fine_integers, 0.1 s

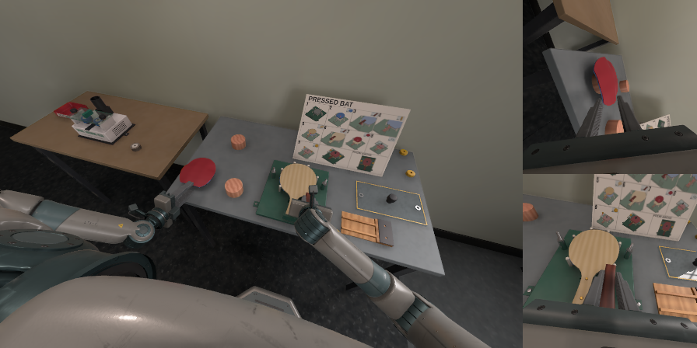R 541 -46 911, 73 -1 -68, 0 -100 0, 26. L 460 439 898, 93 -2 -36, 35 -10 93, 36. Base. Camera 125 24 1564, 59 18 -79, 29 -96 0
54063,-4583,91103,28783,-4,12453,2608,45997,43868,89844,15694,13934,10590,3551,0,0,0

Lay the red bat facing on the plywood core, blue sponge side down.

54058,-4589,91109,28783,-9,12450,0,45401,46867,89641,14662,14575,10255,3551,-9,8,3
